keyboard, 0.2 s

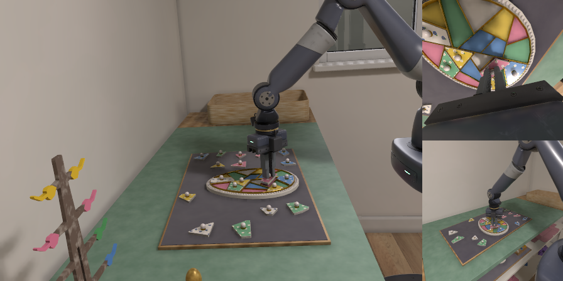R 132 431 1096, 0 100 0, 83 0 56, 11. Base. Camera 484, -2 28 96, 100 8 0

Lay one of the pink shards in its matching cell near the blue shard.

> f6 q1 x11
